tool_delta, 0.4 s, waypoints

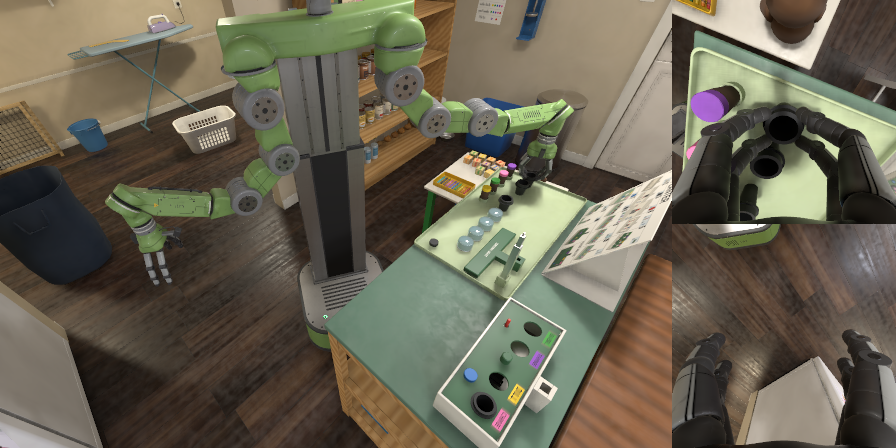R -586 746 651, 0 100 0, 13 0 -99, 126, tips 18 -74 147, 18 74 147, -18 74 147, -18 -74 147. L 720 793 1058, 0 100 0, 89 0 -46, 27, tips 19 20 147, 18 -23 147, -18 -22 147, -18 21 146. Base. Camera 853, -5 69 72, 100 8 0

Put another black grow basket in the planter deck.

R500500500m500500500r500500500 L474514446500500503485t500493498i500511497m500510497r500493498 B500500500
